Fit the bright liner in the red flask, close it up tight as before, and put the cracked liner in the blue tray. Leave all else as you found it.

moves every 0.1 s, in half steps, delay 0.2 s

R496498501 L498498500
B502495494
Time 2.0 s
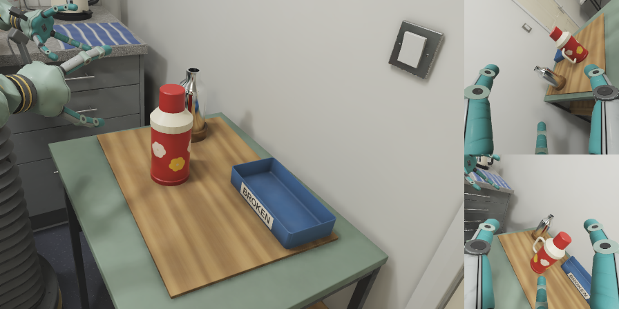C533 R438584428533523592594502466142t500418647i571541647m429541647e400637361 L399595523594509466465540415142t500582647i571459647m429459647e289602584

B507483480
R502498498 L500498498 B513468461
B517456448
B518453445
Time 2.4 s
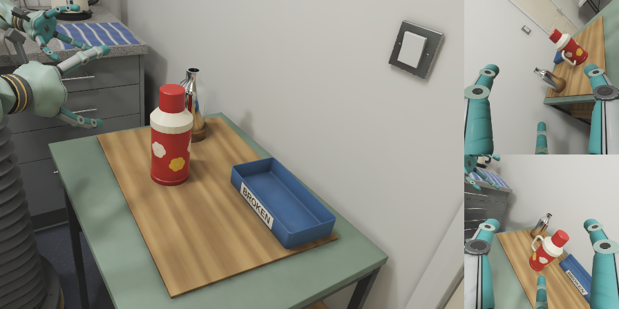C533 R442583418539523589591501459142t500418647i571541647m429541647e401637355 L410595515591509460460540418142t500582647i571459647m429459647e302602583

B516459453
B511474470
hold
hold
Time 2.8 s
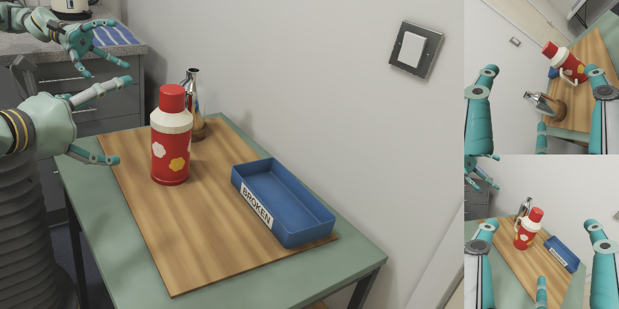C533 R455585394549523584586503449142t500418647i571541647m429541647e404636337 L435595495586510450450540423142t500582647i571459647m429459647e335602577

hold
hold
hold
hold
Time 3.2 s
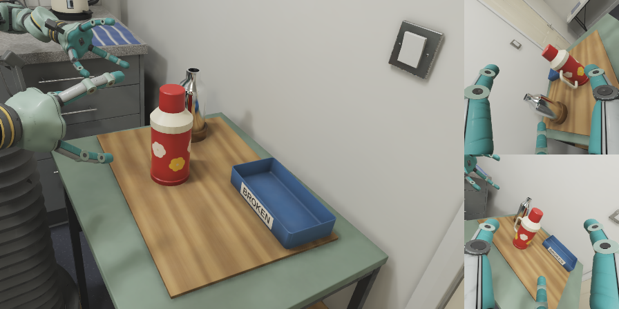C533 R451583398549523584586501450142t500418647i571541647m429541647e404636337 L430595498586509450451540423142t500582647i571459647m429459647e334602577

hold
hold
hold
hold
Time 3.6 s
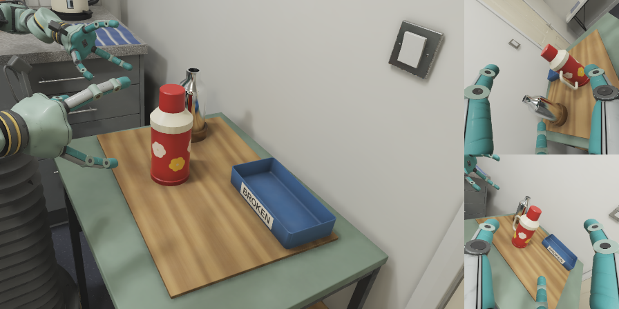C533 R453584396549523584586502449142t500418647i571541647m429541647e404637337 L432595497586509450451540423142t500582647i571459647m429459647e335602577

hold
hold
E507507
E528528
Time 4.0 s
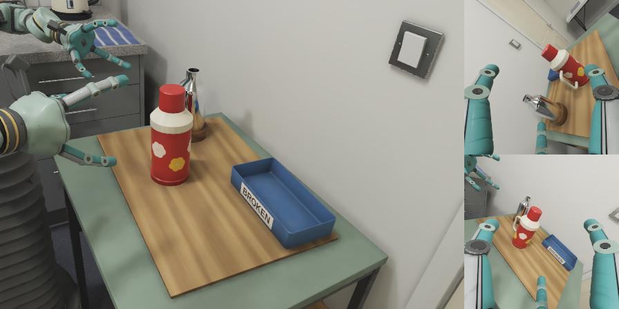C533 R453584397549523584586502449142t500418647i571541647m429541647e404637337 L432595497586509450451540423142t500582647i571459647m429459647e335602577

E556555
E575574
E572572
E550549
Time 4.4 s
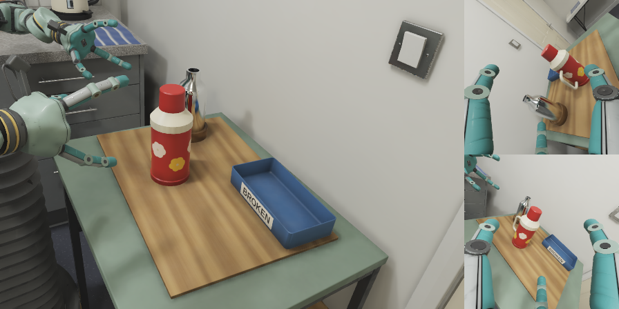C533 R453584397549523584586502449142t500418647i571541647m429541647e404637337 L432595497586509450451540423142t500582647i571459647m429459647e335602577

hold
hold
hold
hold
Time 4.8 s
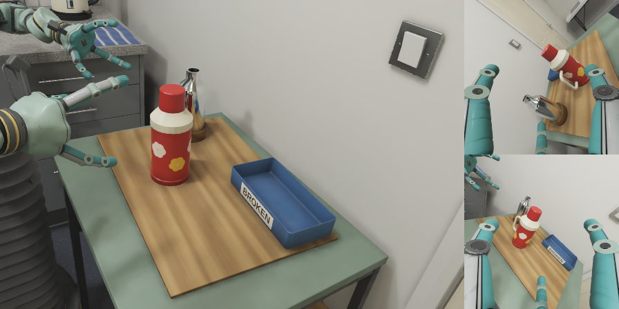C533 R453584397549523584586502449142t500418647i571541647m429541647e404637337 L432595497586509450451540423142t500582647i571459647m429459647e335602577

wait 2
R504494508502500500500t500506500i495497500m505497500 L498500500t500494500i495503500m505503500
R514492520506498502500t500512500i490494500m510494500 L500502500t500488500i489506500m511506500
R534486542510496506500i490494500m510494500 L502506498498500502500t500488500i490506500m510506500
R555480559516492508500t500509499i491495499m509495499 L504510496496502504500t500491500i491505500m509505500
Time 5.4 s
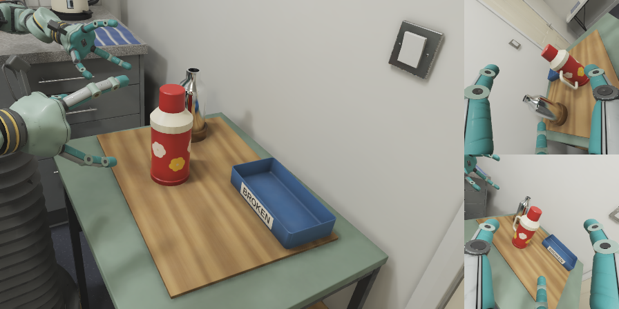C533 R453584397549523584586502450141t500421647i568539647m432539647e405636338 L432595497586509450451540423142t500579647i568461647m432461647e335603577

R571474575520490510500t500506500i491495500m509495500 L508514494494502506500t500494500i491506500m509506500
R581472585524490512500t500506500i490495500m510495500 L512518492494502508500t500495500i490506500m510506500
R585470591526490514500t500506500i490494500m510494500e584490545 L516524490494502508500t500495500i490506500m510506500
R585470595526490512500t500507500i490494500m510494500e585492555 L518528490492502510500t500494500i490505500m510505500
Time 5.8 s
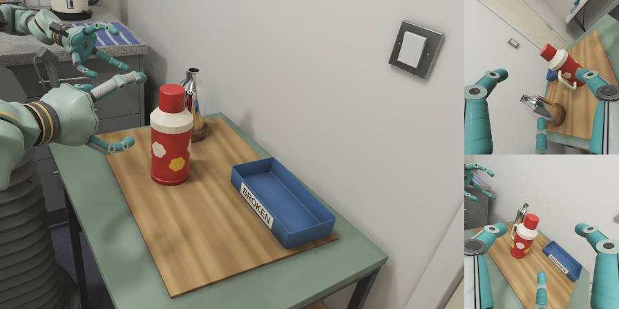C533 R465580410542516589589513456112t500434647i554531647m446531647e416635342 L434598496585511449449537422111t500566647i554469647m446469647e336604576

R579472597526490512500t500507500i490494500m510494500e581494561 L520534488490502512500t500493500i490505500m510505500
R569476597522490512500t500508500i496498500m504498500e571496563 L522536488490502512500t500492500i490506500m510506500
R551482586514492514500t500508500i496498500m504498500 L524540486490504512500t500491500i490506500m510506500
R531488570504496514500t500509500 L526540488490504514500t500491500i490506500m510506500
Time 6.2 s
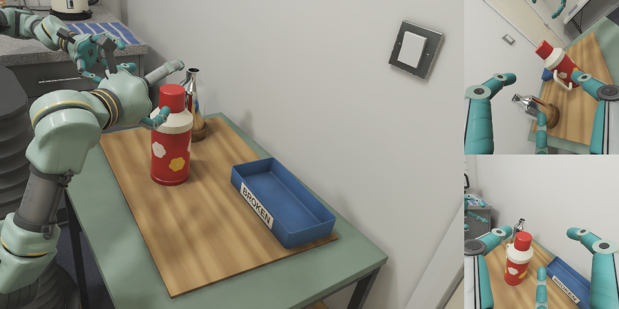C533 R478576425536506593590525463091t500442647i544526647m456526647e430633351 L437603494584513448446530421092t500559647i544474647m456474647e340606574

R515492554490500518500t500501500i493496499m507496499 L528542488492502514500t500491500i489506500m511506500
R502494544478504522500t500515498i477486494m523486494 L528540486492502514500t500491500i489506500m511506500
R496494538468508526500t500504499i495497499m505497499 L528542486494502512500t500489500i489506500m511506500
R492496536464510528500t500501500i506503501m494503501 L528540488494502512500t500488500i495503500m505503500
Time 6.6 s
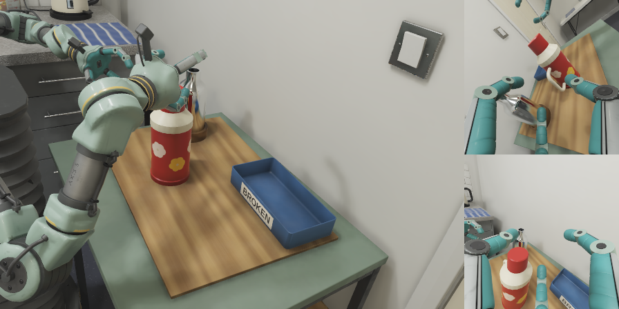C533 R484575438533511594587535465072t500450647i536521646m464521646e439626354 L443612491582518445442520421063t500547647i531482647m469482647e345608572

R490500534464510528500t500495501 L528540490494502512500t500487500i496503500m504503500
R486502532466510528500e546390494 L530540490494502512500t500487500
R482504530466512526500e544400506 L532538490494500512500t500491497i487508495m513508495
R478504530466514526500e548410526 L532536486494500512500t500497500i499500500m501500500
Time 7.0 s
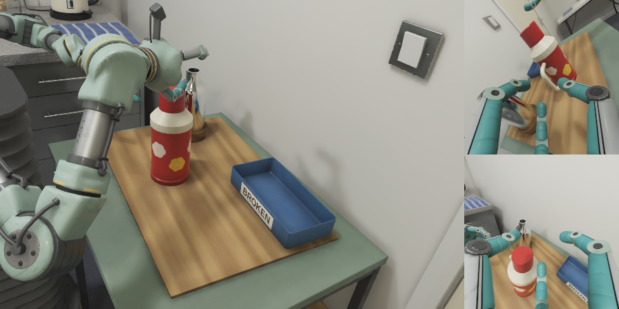C533 R484576444535537586578541452078t500452647i541523647m459523647e447606349 L449619489579522443440513421043t500532647i525486647m475486647e350610570

R478506528464516524500 L532528486494500512500t500499500i501499500m499499500
R476506528464516524500 L530524484494502510500
R476508528464516522500 L526516484496502508500t500499500
R476510528466516522500 L522514484496502508500
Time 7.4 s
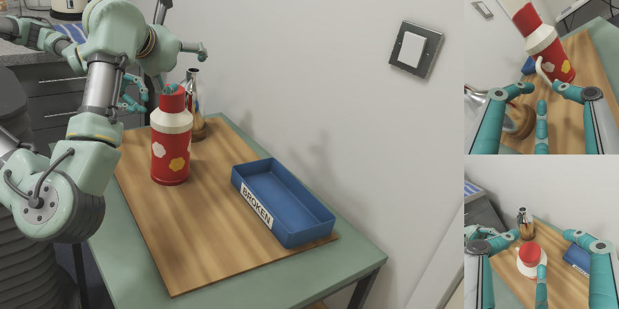C533 R481578448535559573566540436080t500452647i542524647m458524647e455591355 L455625487577525442439505421037t500528647i522487646m478487646e356610567

R478514526466518520500 L516508486
R478516522466520520500 L514504488498500504500
R482516516468518516500 L508502490498500504500
R488514510474514512500 L504500494
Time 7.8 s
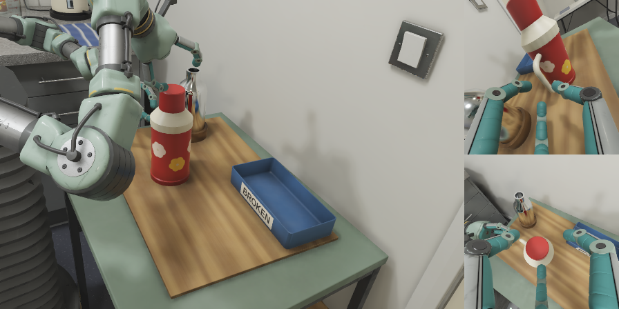C533 R478581452533575558555535424080t500452647i542524647m458524647e463581367 L458628484576527441438502421038t500527646i523487646m477487646e360609565

R494508504484508506500
R496502502
hold
R496498500500500500500
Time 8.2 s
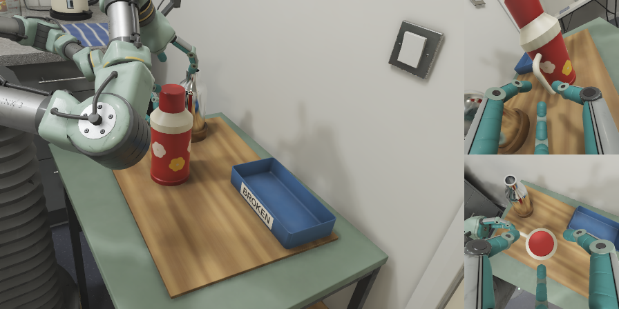C533 R476584453531585543546526415080t500452647i542524647m458524647e465576373 L460628483575528441438500421038t500527646i523487646m477487646e361609564

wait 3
R496496502 L496496500
R494494502 L494494500
hold
hold
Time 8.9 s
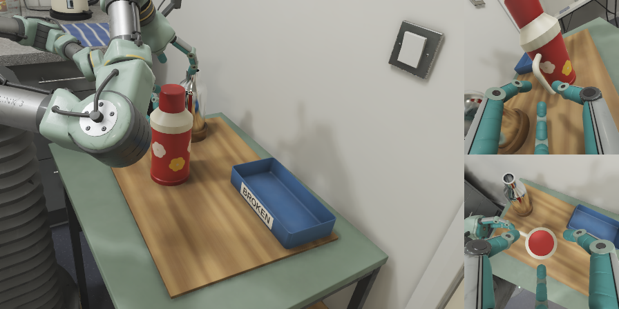C533 R476584453531585543546526415080t500452647i542524647m458524647e465576373 L459628483575528441438500421038t500527646i523487646m477487646e361609564

hold
R496510500 L504500494500498500500
R496526500t500504500i496498500m504498500 L510502486500496500500
R496552500t500505500 L518506476500496500500e524522474
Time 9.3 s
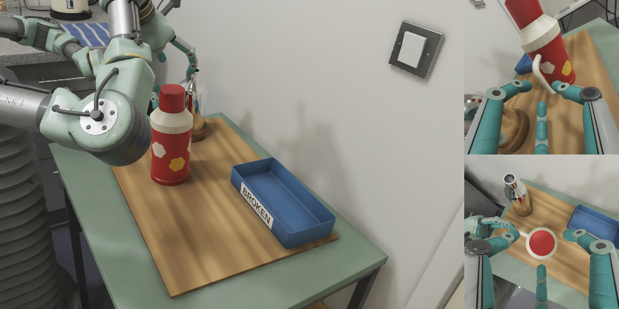C533 R476585453531585543546526415080t500452647i542524647m458524647e465576373 L460628483576528441439500421038t500527646i523487646m477487646e361609564

R496566500t500505500i496498500m504498500 L524508472500496498500t500496500i497502500m503502500e528520472
R496564500t500505500i496498500m504498500 L524508474t500495500i496502500m504502500e528514474
R496548500t500505500i496498500m504498500 L522508480i496502500m504502500
R496526500t500505500i496497500m504497500 L512502490t500495500i496502500m504502500
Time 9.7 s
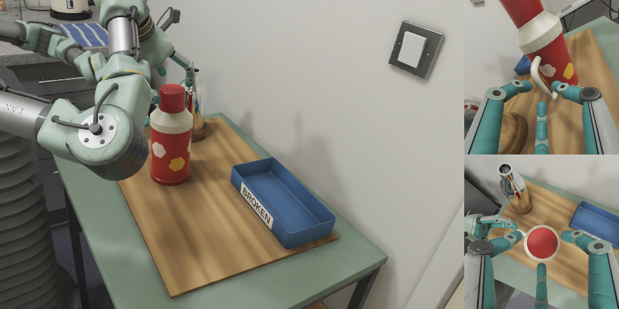C533 R475594453531585543546526415071t500457647i538522647m462522647e464583370 L464630479577527442440500420034t500525646i521488646m478488646e365613560

Rt500505500i495497500m505497500 Lt500495500i501500500m504502500
R496500500500500502500t500501500i499500500m505497500 Lm504502500
Rm505498500 Lt500495500m504502500
Rt500499500m505497500 Lt500495500i501500500m504503500
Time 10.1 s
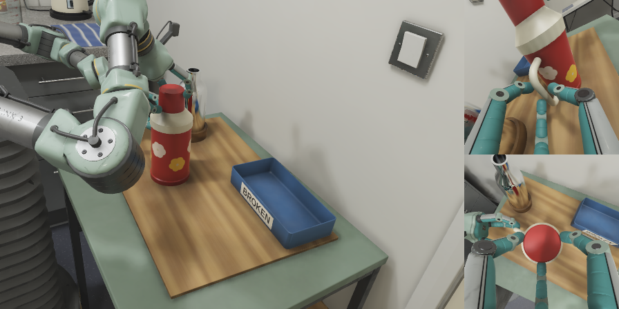C533 R475598453531585543546527415063t500461647i536521647m468518647e463585369 L465630478577527443440500420025t500518646i520488646m483490647e367613558

Ri500499500m505497500 Lm504503500
Rm505497500 Lt500495500m500501500
Rt500504499i496497499m503498499 Lt500498499i497502499m504503498
Rt500509498i490495498m507496497 Lt500495497i492505497m508506495
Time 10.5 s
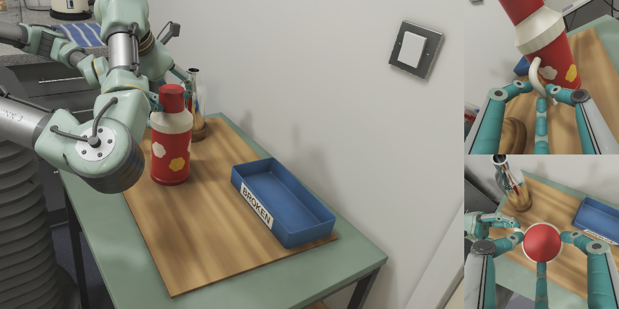C533 R475598453530585543546527415061t500459647i537521647m472516647e463585369 L465630478577527443440500420022t500514647i521488646m485491647e367613558

Rt500513497i485492496m511494496 Lt500492495i487507494m513509492
Rm511494496 Lt500491495i489506495
R496490500i487491496 Lt500490495i493505496m510508494
R496480500 Li497505498
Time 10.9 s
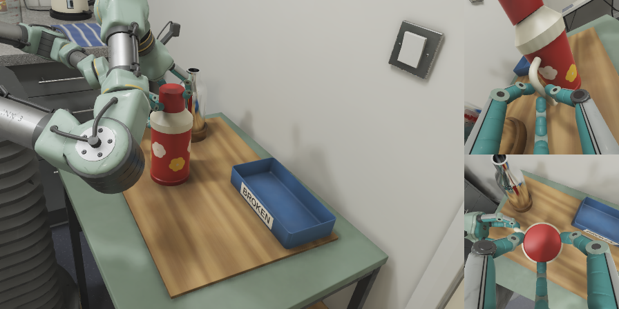C533 R475598453530585543546527415057t500462646i534521646m473515646e463585369 L465630478577527443440500420014t500514646i514490644m489491645e367613558

R496460500 L496496500500500500500m507509495
R498436502 Li498506498m507510495
R500418498500502500500i489490497m508495497
R502412490498506500500
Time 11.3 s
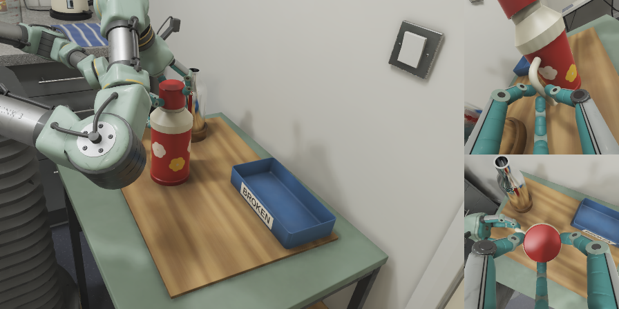C533 R475593453530585543546527415056t500462646i534521646m474515646e464582370 L465630477577528443440500420014t500514646i514490644m489491645e367613558

R508436470498510502500 Li498506499m506511496
R517476446498512502500i489489496e488492468
R529522424498516502500
R535554410498518502500
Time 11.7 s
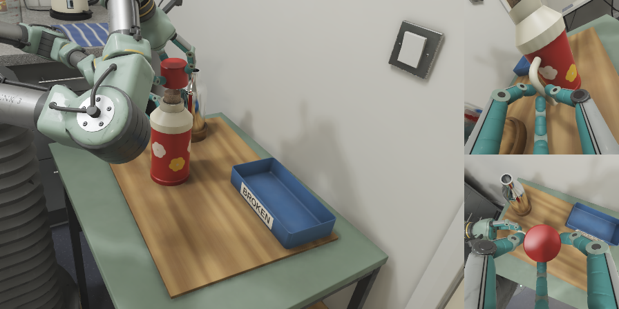C533 R478582447532586541541527413055t500462646i534521646m475515646e464574370 L465630478577527443440500420014t500515646i514490645m490492646e367613558

R537572406496520504500i490488497 Li499506498m505511495
R537578404496520504500
R537578406496520504500
R537578406498520502500
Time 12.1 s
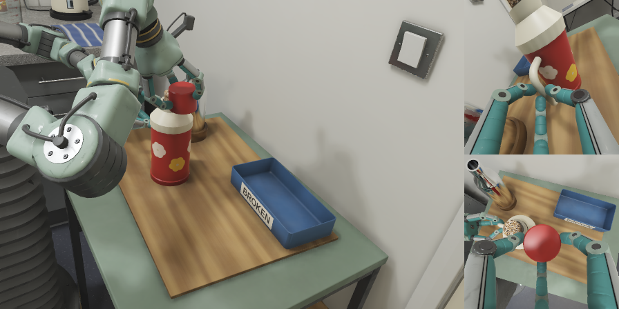C533 R485595431534587535529526408055t500462646i534520646m476515645e456580354 L465630478577528443440500420014t500515646i515491645m490492646e367613558

R537578406498520502500 Li500506499m504511495
R537578404498520502500
R537578404498520502500m505495498
R537578406498522502500
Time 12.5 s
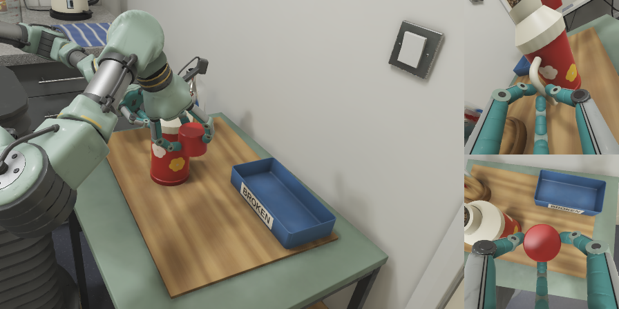C533 R492609414536588530518525405055t500462646i535520646m476515645e443580338 L465630478577528443440500420014t500515646i515491645m490492645e367613558

R537578406498522500500
R539580408498520500500
R535584412498520500500
R533592420498520500500 Lt500489495i501507499m503511496
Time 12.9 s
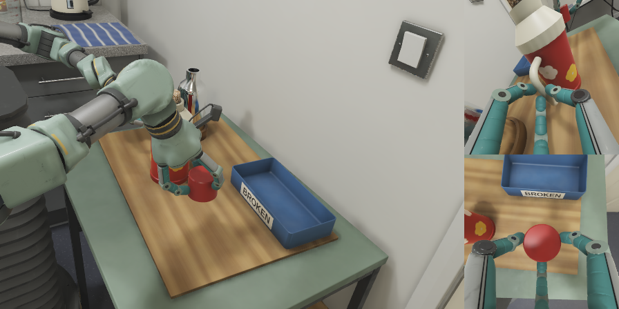C533 R499622399539589525506524403055t500462647i535520646m475515645e432572329 L465630478577527443440500420014t500515646i515491645m490492645e367613558

R523594436498520500500
R514590458498516498500i489488496m504496498
R506572480498512498500
R500550494
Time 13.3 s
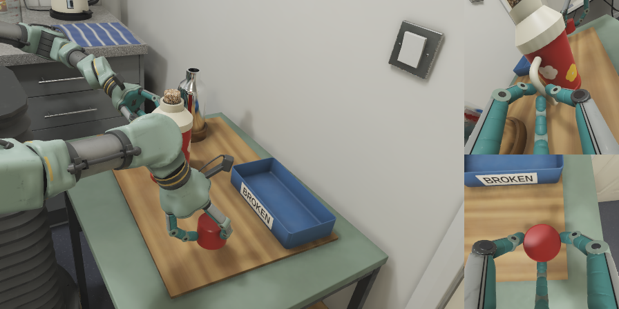C533 R504640386541589519494523403055t500462647i535520646m475515645e430570328 L465630478577527443440500420014t500515646i515491645m490493645e367613558

R498528500500502500500t500505499i495494499m502498500
R496514500t500501500i500500501m501500500
R498504500t500499500i501501500m499501500
Rt500498500i502501500m498501500
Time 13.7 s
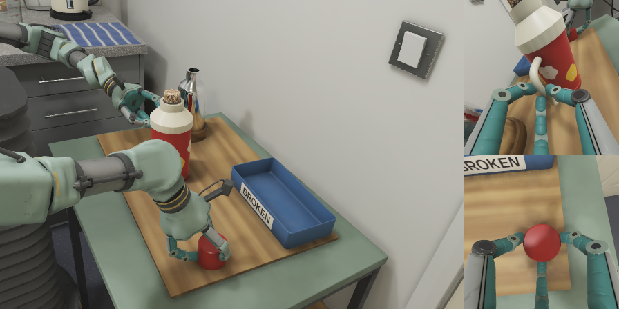C533 R504646386542589518493523403057t500460647i536521647m475515646e431572328 L465630478577527443440500420014t500515646i515491645m490493645e367613558

Rt500496500i503502499m496502500 Lt499488494i501506499
Rt500492500i507504500m488506501
Rt500492500i507504500m486508501
Rt500496500i504502500m488507501
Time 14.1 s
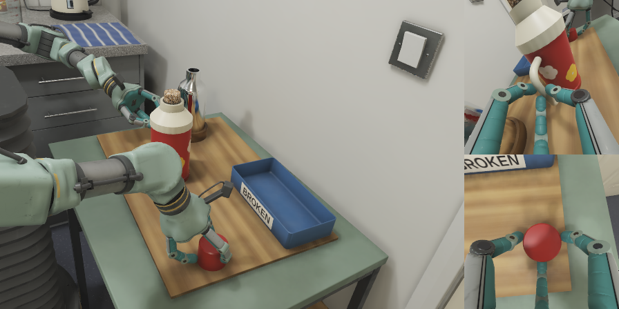C533 R504646386541589518493523403065t500456647i539523646m471517646e431572328 L465630478577527443440500420014t500515646i515491645m490493645e367613558

Rt500499500i500500499m493504500
Ri499499500
R498494500m498501500
hold
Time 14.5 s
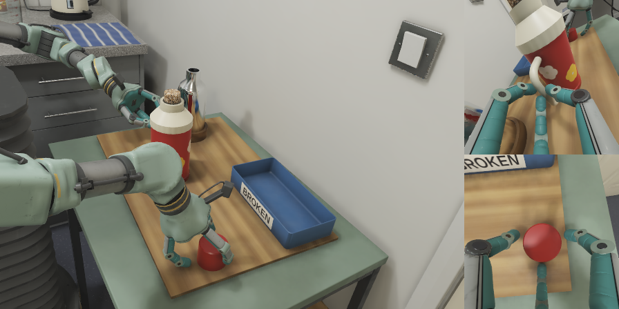C533 R504646386541589518493523403079t500452647i542524646m460524646e431572328 L465630478577527443440500420014t500515646i515491645m490493645e367613558

hold
hold
R496484500 Lt499483491i498508498m506512494
R496466500 Lt499476486i489514492m515517487
R496436500 Lt499473483i484516489m519520483
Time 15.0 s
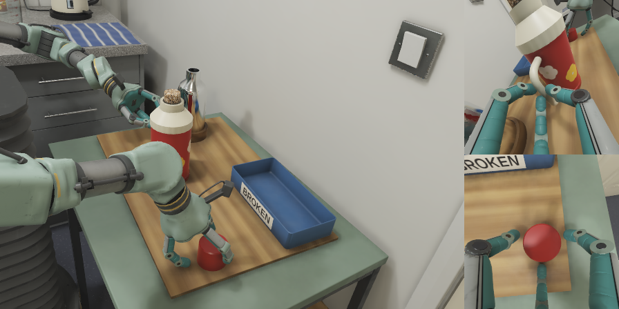C533 R504645386541589518493523403080t500452647i542524647m459524647e431572328 L465630478577527443440500420014t500515646i515491645m490493645e367613558

R496412502 Lt499473482
R494398512500506504500 Lt499476484i486516489
R486400528502512512500t500504500i496498500m503497500 Lt499476485i487516490m518521483
R477410560502520518500t500512500i490494500m510494500
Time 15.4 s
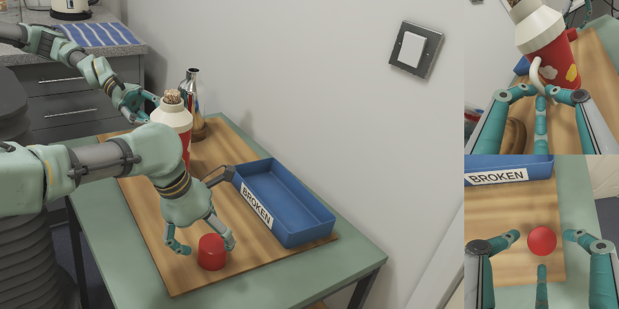C533 R504633386541589517492523403080t500452647i542524647m459524647e430569327 L465630478577528443440500420012t500514645i513491644m491492645e367613558

R467422586502524522500t500512500i490494500m510494500
R459430606500526522500t500503499i496498499m504498499e599590583 Lt499476485i488515490m517522483
R455434610500528524500t500511497i486492496m514492496e603578603
R453432614500528524500t500503499i496498499m504498499e601538615
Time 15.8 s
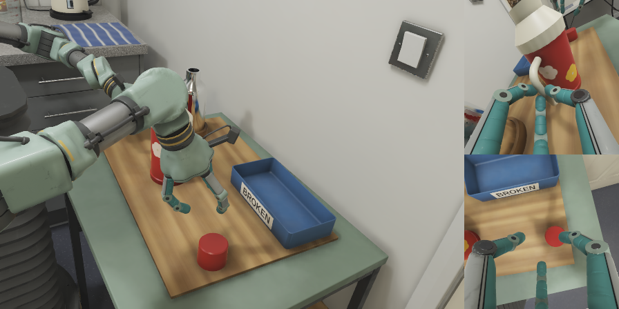C533 R499618401532594513475522406060t500462646i533519646m467519646e440579335 L465630478577528443440500420012t500514646i513492644m491492645e367613558

R451434614500528524500t500513497i486492496m514492496e593502621 Lt499476485i489515491
R451434614498528522500t500498502i503502502m496502502e581466617
R451432614496530522500e567440613 Le502496500
R451432612496530522500t500494502e555422611 Lt499476485i490515492m516523483
